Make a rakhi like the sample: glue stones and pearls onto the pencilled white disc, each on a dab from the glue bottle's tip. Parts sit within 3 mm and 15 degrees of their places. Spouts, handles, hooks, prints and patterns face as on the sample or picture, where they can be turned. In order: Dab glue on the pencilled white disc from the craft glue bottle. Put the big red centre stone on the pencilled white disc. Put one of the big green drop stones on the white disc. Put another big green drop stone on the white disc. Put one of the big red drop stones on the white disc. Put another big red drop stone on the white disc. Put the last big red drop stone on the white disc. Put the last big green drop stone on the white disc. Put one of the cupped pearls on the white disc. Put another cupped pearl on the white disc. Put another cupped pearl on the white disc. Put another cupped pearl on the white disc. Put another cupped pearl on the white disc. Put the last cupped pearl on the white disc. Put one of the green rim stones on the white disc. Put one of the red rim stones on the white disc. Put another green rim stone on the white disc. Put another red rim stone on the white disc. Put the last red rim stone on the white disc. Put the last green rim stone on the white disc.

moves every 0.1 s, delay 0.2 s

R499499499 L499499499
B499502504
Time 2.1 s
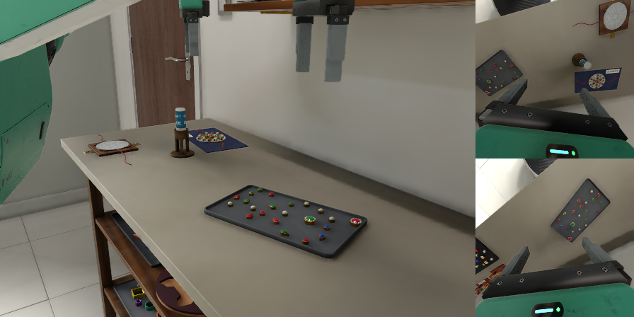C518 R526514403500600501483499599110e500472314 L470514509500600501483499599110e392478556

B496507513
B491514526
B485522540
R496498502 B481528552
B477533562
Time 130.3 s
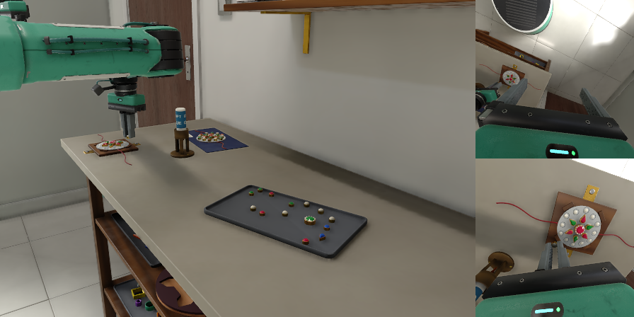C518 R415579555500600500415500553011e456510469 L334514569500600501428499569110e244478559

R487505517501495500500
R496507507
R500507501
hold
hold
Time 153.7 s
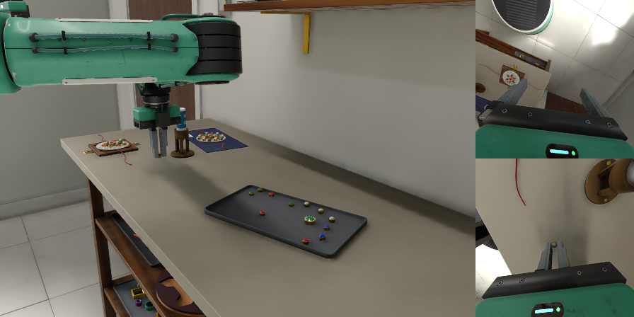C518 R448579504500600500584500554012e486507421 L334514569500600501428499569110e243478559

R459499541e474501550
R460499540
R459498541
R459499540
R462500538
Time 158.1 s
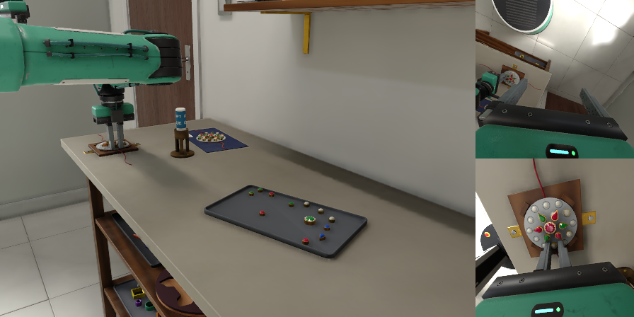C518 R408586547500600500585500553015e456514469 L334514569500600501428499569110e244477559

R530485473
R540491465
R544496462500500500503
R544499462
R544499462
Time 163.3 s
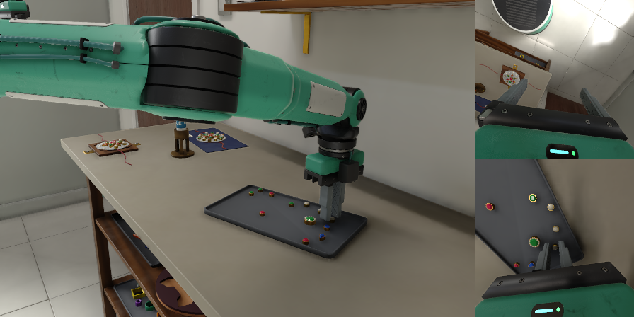C518 R543586429500600500585500553018e484509361 L334514569500600501428499569110e244478559

R499499500500499500500
R499499500500498500500
hold
R499499499500499500497
R499499499500500500507
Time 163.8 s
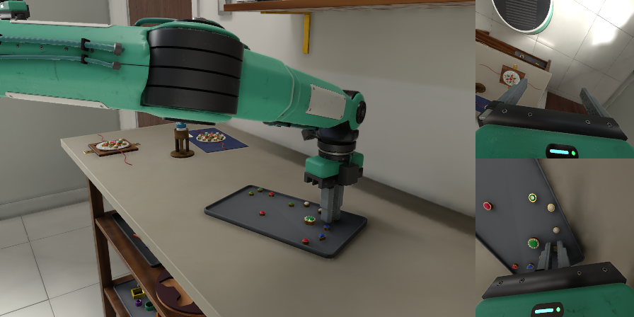C518 R543587429500600500584500554012e484509362 L334514569500600501428499569110e244478559

hold
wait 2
R499491500
R497484501
R486479510
R473480519
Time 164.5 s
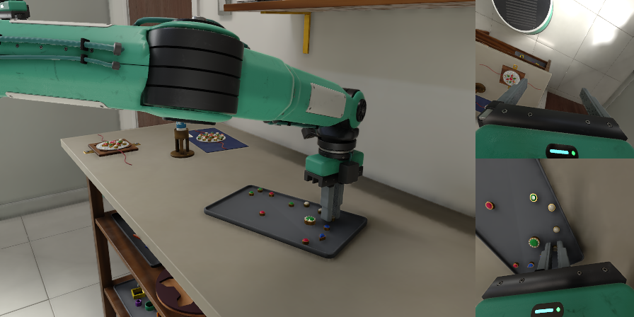C518 R543585429500600500584500555012e484509361 L335514569500600501428499569110e243478559

R462486528
R456493532
R454498534e504497511
R453499534e505497514
R453499534e505499518
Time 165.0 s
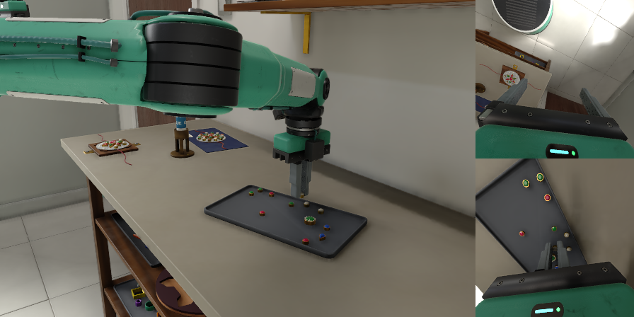C518 R527579442500600500584500555012e483507361 L334514569500600501428499569110e244478559

R453499534e506500521
R454498534e506499524
R454499534e506500527
R454499534e506500530
R454499535e505500534
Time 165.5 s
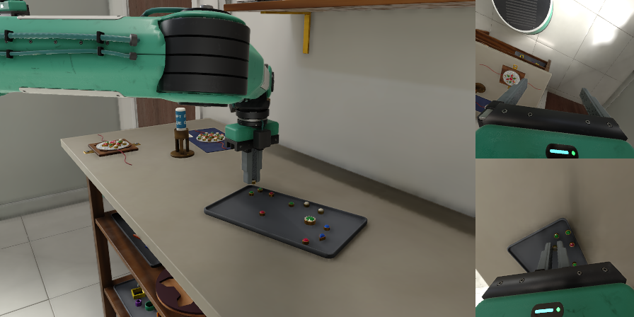C518 R504579461500600500584500555012e486506370 L334514569500600501428499569110e244478559

R455499535e505500537
R455499535
R456499536
R456499536
R456499536500501500500
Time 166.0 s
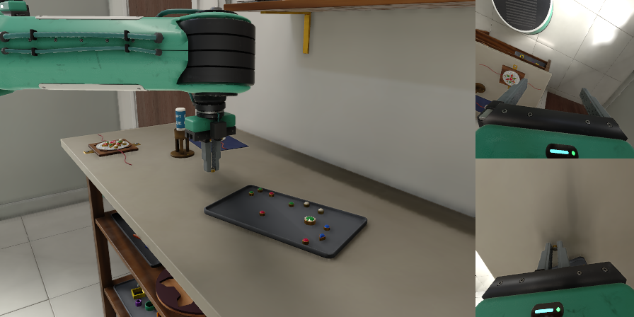C518 R481579480500600500584500555012e489506387 L334514569500600501428499569110e244478559

R457499536e496499548
R458499537
R458499538
R457499538
R458499538
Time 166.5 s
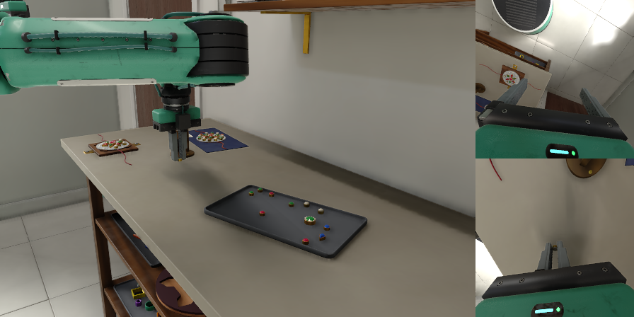C518 R459579500500600500584500554012e488507411 L334514569500600501428499569110e244478559

R459499538
R459499539
R459499539e475500549
R460499539
R461499539
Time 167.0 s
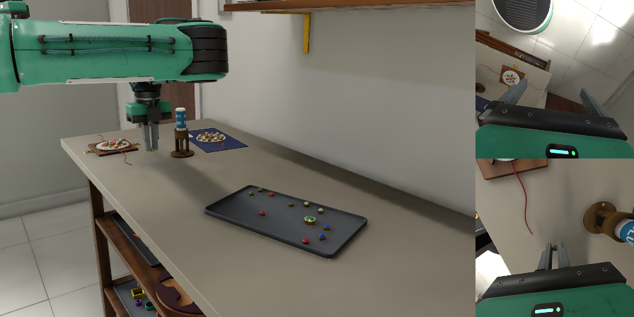C518 R440579519500600499584501554012e480509437 L334514569500600501428499569110e243478559

R460500540501500499500
R461498540
R460498540
R460498539
R461499539
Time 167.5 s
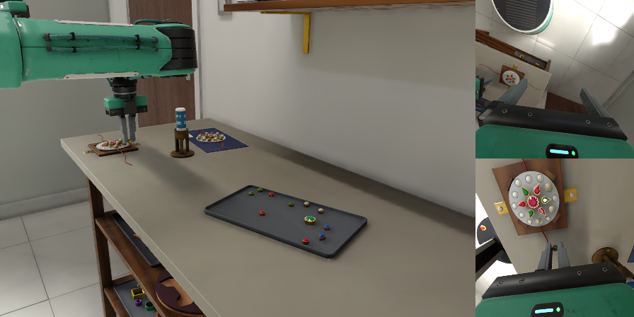C518 R420579541501600499584500554012e464509461 L334514569500600501428499569110e243477559

R464500537
R467501533
R476503523
R486505514
R495506505
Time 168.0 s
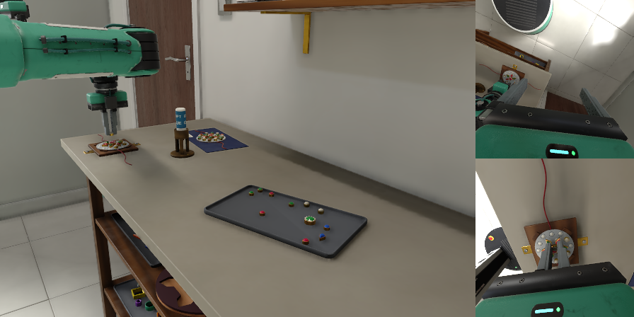C518 R399579563500600499584500554012e442512479 L334514569500600501428499569110e243477559

R499506500
R501504499
hold
hold
hold
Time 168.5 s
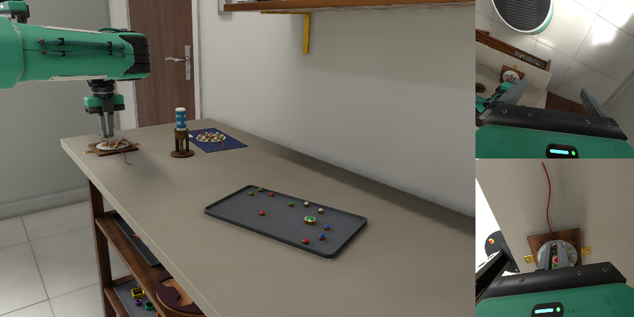C518 R397582565500600500584500554012e437514482 L334514569500600501428499569110e244477559

hold
hold
R501499497
hold
R501498497
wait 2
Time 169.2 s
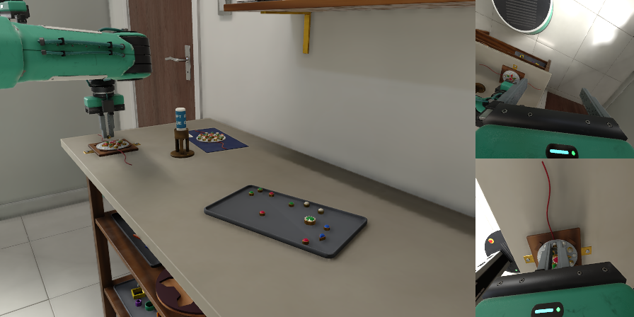C518 R397582565500600500584500554012e437514482 L334514569500600501428499569110e244477559

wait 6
R500504499501501500500
R499508499501502500500
R499508499
R500506499
hold
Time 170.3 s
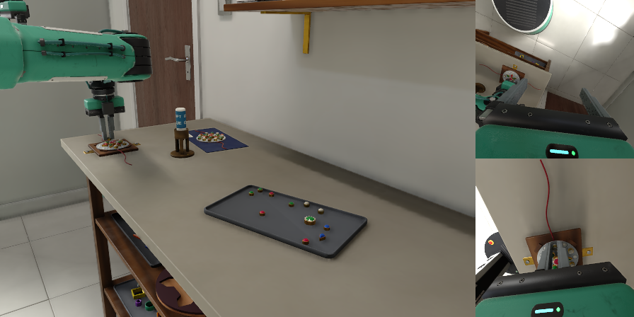C518 R397584565500600501585499553012e437515482 L334514569500600501428499569110e244477559

R500501498500500500510
R500500499500500500503
hold
hold
R500499498
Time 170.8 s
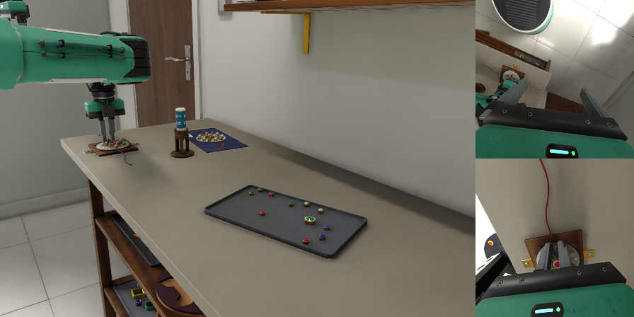C518 R397586565500600500585499552015e437516482 L334514569500600501428499569110e244477559

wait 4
R501492498
R503485495
R515481484500502500500
R527485471500505500500
R537490463500507501500
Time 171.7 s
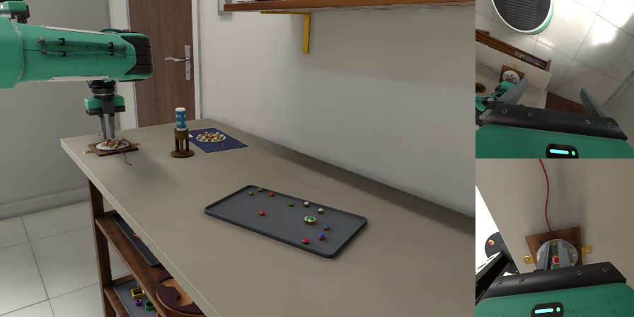C518 R398582564500600500585499552015e438514482 L334514569500600501428499569110e244477559

R540496459500508501503
R541499457499508500500
R542500457499509500500
R542500457500509500500
R542500457500509500500
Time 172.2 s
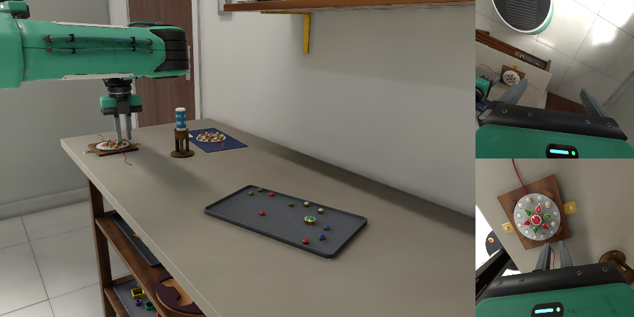C518 R415579547500600501591500542018e459510466 L334514569500600501428499569110e243477559

R541499457499509500500
R541499458499509500500
R542499458500508500500
R542500458500508500500
R543500459499509500500
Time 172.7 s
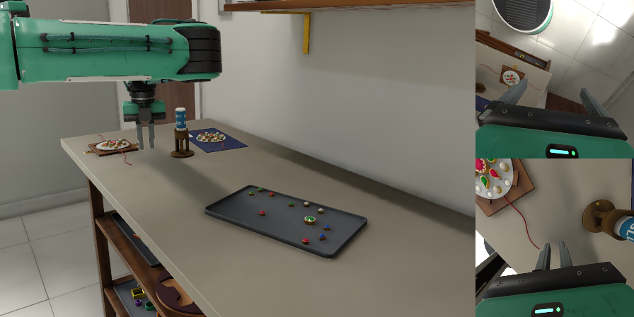C518 R438579523500600501597500525018e477509442 L334514569500600501428499569110e243477559

R543500460499509500500
R543499460500509500500e514497453
R543499460500509500500e512494452
R544499460500509500500
R544500461499508500500
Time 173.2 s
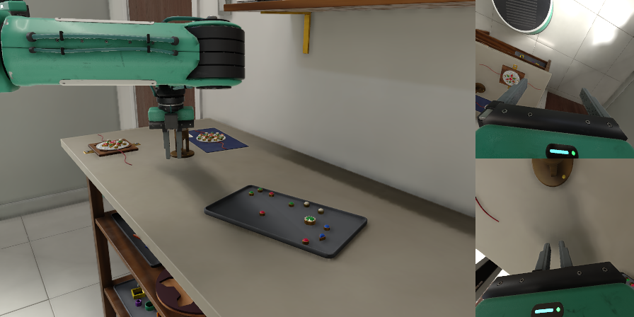C518 R460579501500600501600500510018e487508416 L334514569500600501428499569110e243477559

R545499462499508500500
R546500463500509500500
R546500463500509500500
R546500463500509500500e498498463
R546499464500509500500e497497466
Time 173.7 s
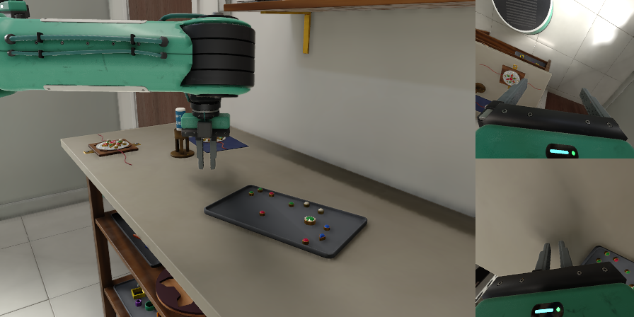C518 R483580481500600501600500494018e489508392 L334514569500600501428499569110e243478559

R546499465500509499500e497497472
R546501465499508499500e496499475
R547499465500508500500
R547498465500509500500
R546500464500509500500
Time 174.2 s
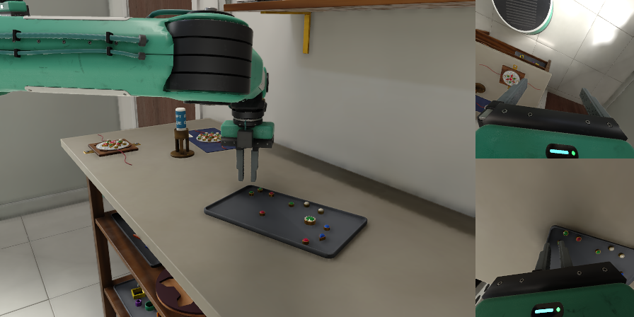C518 R507580463500600500598500479018e487507375 L334514569500600501428499569110e243478559

R546499465500509499500
R546499466500509499500
R543501469500508499500
R537503472500508500500
R526506480500508500500
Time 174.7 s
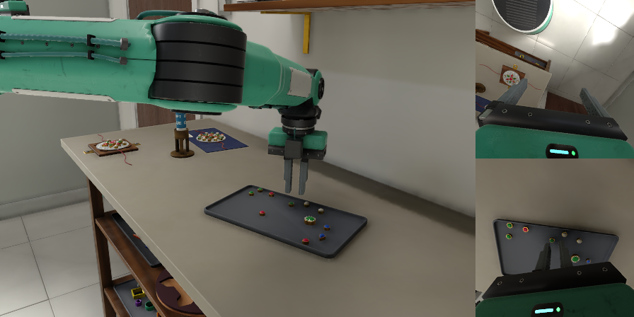C518 R528580446500600500594500465018e485507365 L334514569500600501428499569110e243477559

R515508488500507499500e501500503
R505506495500504499500
hold
R499499500
hold
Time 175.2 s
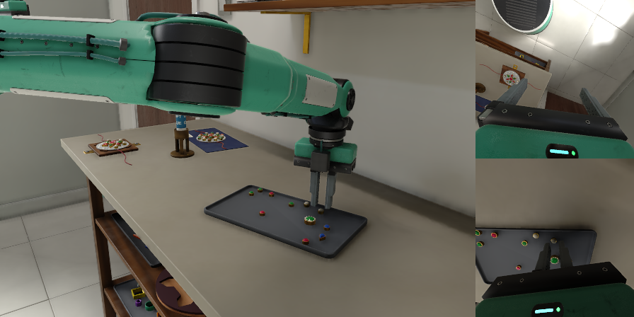C518 R540583436500600501589500454018e484508364 L334514569500600501428499569110e243477559

hold
hold
R498499501
hold
R498499501
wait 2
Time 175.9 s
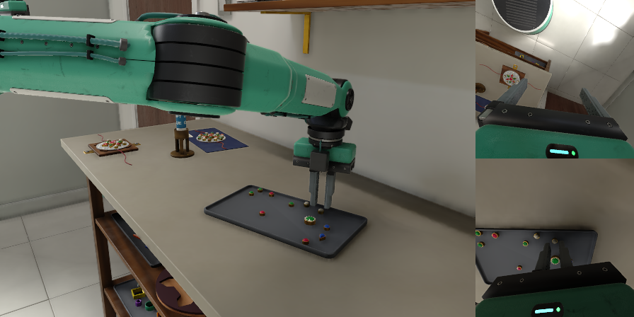C518 R540583437500600501589500454018e485508364 L334514569500600501428499569110e243477559

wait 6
R500503499e502506504
R500507499
R500509499
R500506500
R499505500
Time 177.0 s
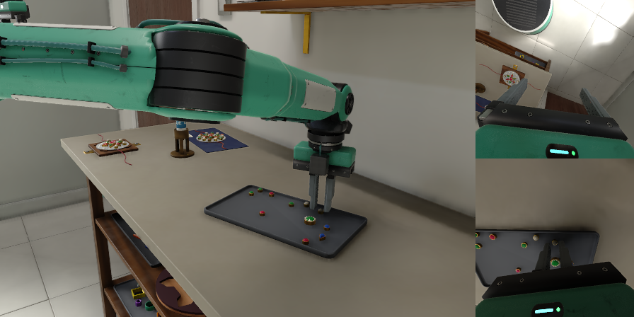C518 R540585437500600500589500454018e485510365 L334514569500600501428499569110e244478559

R499502500500500500492
R499500499500499500500
hold
R499499499500499500500
hold
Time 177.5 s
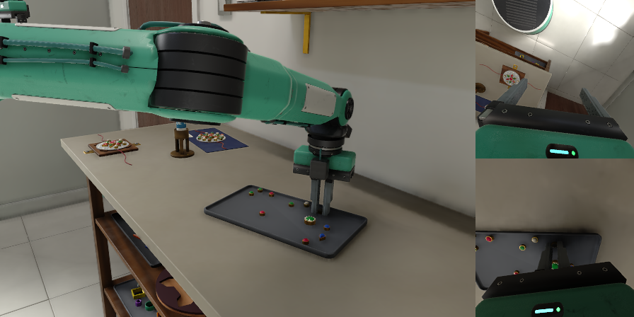C518 R540587437500600501589500454012e485510365 L334514569500600501428499569110e244478559

R499499500500500500497
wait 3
R499491500
R497484501
R486479510
R472480520
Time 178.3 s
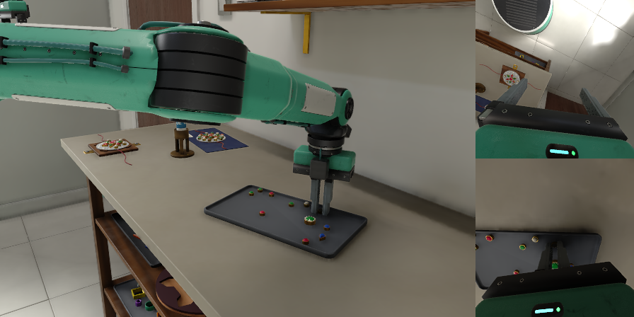C518 R540587437500600500589500455011e485510365 L334514569500600501428499569110e244478559

R460486529
R454493532
R452498534
R452499534e505498519
R452499534e505496521
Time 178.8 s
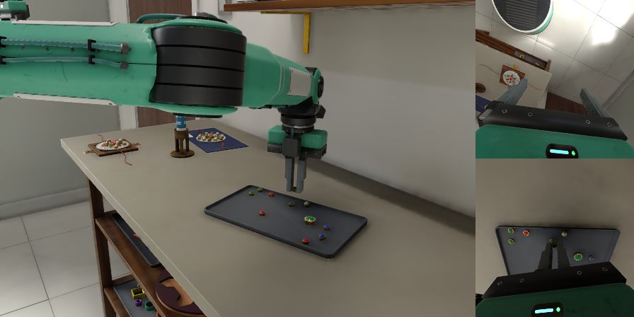C518 R526579448500600500589500455011e485508366 L334514569500600501428499569110e244478559

R452499534500500500500
R453499534
R452499534
R452499534
R453499533
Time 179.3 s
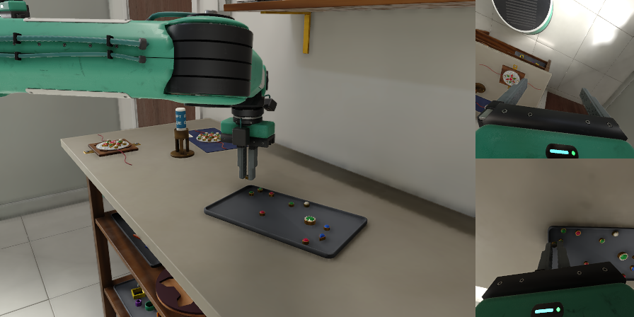C518 R502579467501600500589500455011e488508376 L334514569500600501428499569110e244478559

R453499534e502500539
R453499534e500500543
R453499533e499499542
R452499533
R453500533500501500500
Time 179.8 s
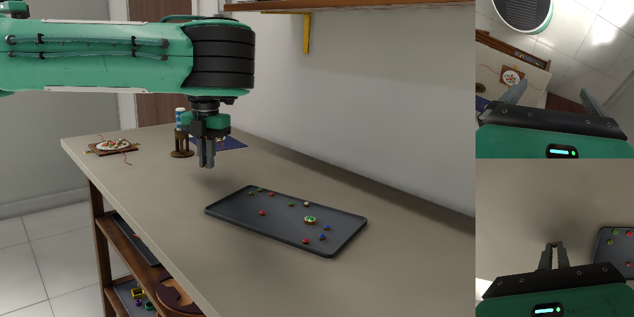C518 R478579486500600500589500455011e489508395 L334514569500600501428499569110e243477559

R453497535
R453499533
R453499533
R453499533
R453499534e480502549
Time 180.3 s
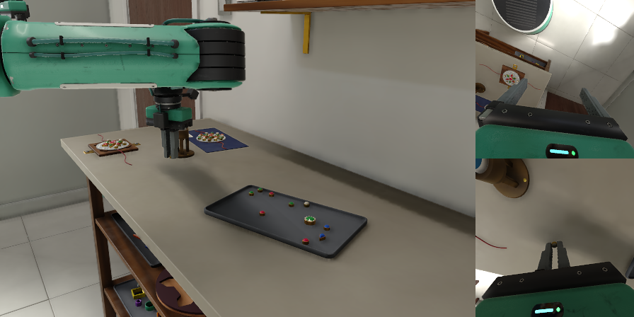C518 R454579504500600500589500454011e486509418 L334514569500600501428499569110e244478559

R453499534e477501549
R453500533e475500547
R453500533e471504547
R454498533
R453498533
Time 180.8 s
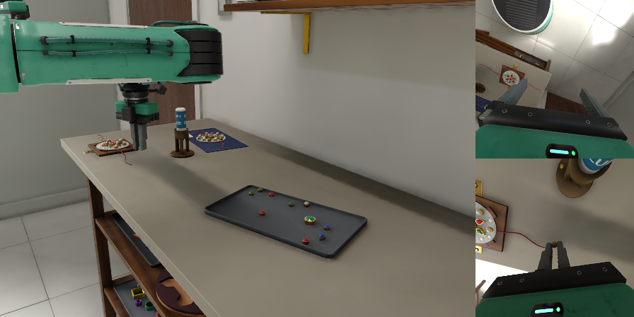C518 R429579523500600499589500454011e476510444 L334514569500600501428499569110e243478559

R454500532
R456500532
R461501528
R471503520501501500500
R483505511
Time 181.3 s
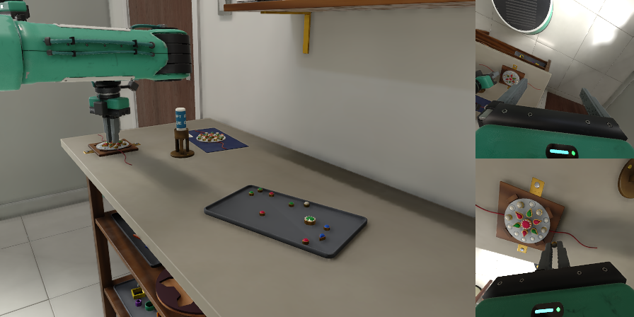C518 R406579541500600499589500454011e459512466 L334514569500600501428499569110e244477559

R493507504501500500500
R498506500
R500504499
hold
hold
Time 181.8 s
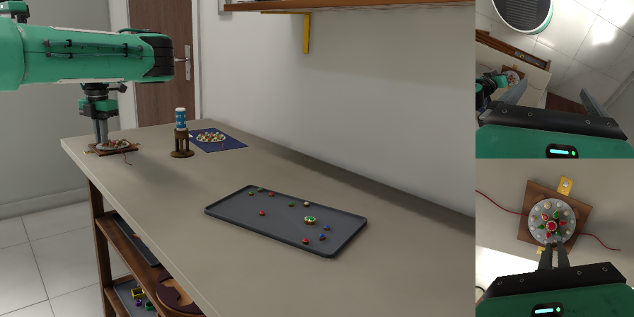C518 R398582547500600500588500453011e451514473 L334514569500600501428499569110e244477559

hold
hold
hold
R501499498
R501499497
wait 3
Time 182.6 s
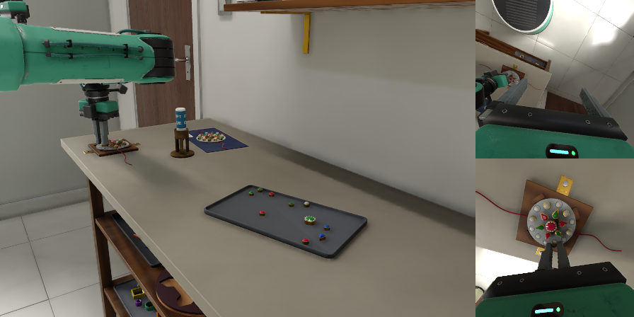C518 R398583547500600500588500453011e452515472 L334514569500600501428499569110e244477559

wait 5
R501500499
R501502499500501500500
R501504499
R500505499
R500505499
R500504499
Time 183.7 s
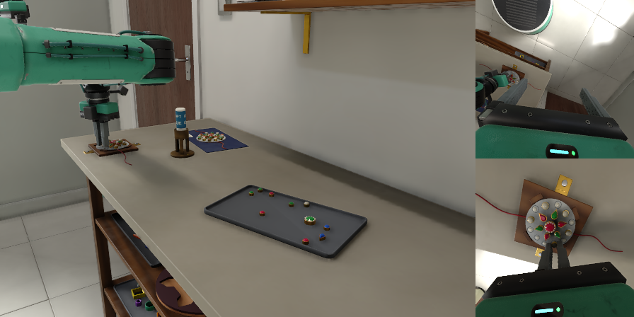C518 R398584547500600500588500453011e452515472 L334514569500600501428499569110e244477559

R500502499
R500501499501500500504
hold
hold
hold
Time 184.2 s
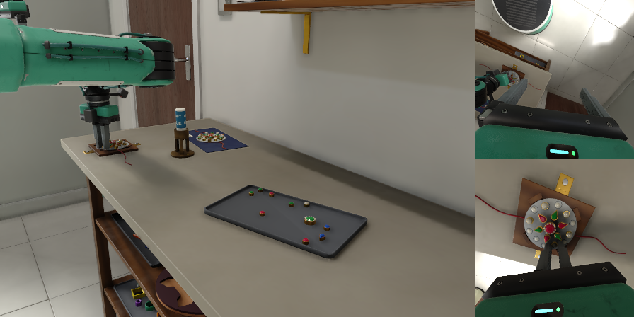C518 R398586547500600500588500453015e451516472 L334514569500600501428499569110e244477559

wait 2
R501492499
R504484496
R517482486
R532485475500501500500
R544491468
R547496465499501500503
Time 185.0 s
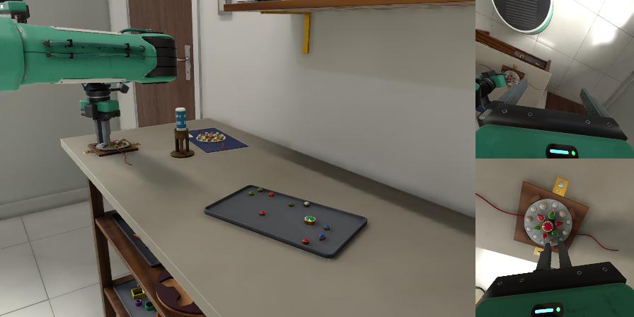C518 R399582546500600501588500453015e455514470 L334514569500600501428499569110e244477559

R548499464499502500500
R547499465
R548500464500502500500
R548500464
R548499465500502500500e524494455
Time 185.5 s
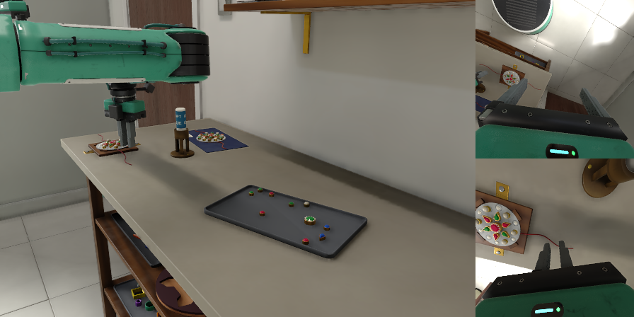C518 R424579528500600500587500450018e473511450 L334514569500600501428499569110e243477559

R548499465
R548499465499502500500
R548500464
R548500464500502500500
R548500464
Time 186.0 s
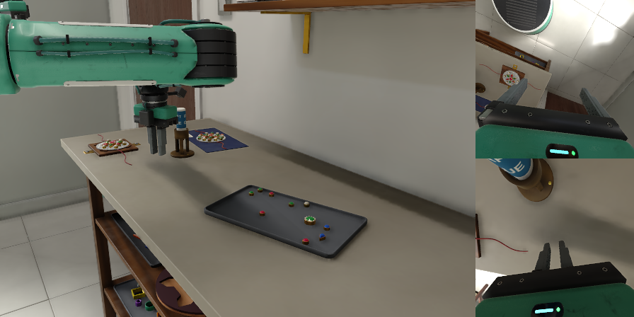C518 R449579509500600500585500448018e485509425 L334514569500600501428499569110e243478559

R548499465500501500500
R548499465500502500500e505496459
R548499465
R547499465500502500500
R547499465
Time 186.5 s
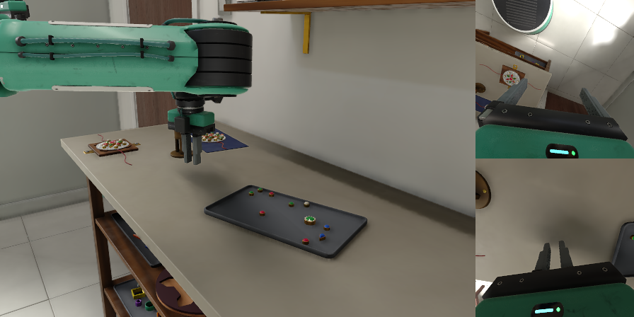C518 R473579491500600501584500445018e489509400 L334514569500600501428499569110e243478559

R548500465
R548500465499502500500
R547500465
R547499466500502499500e497496477
R548499465
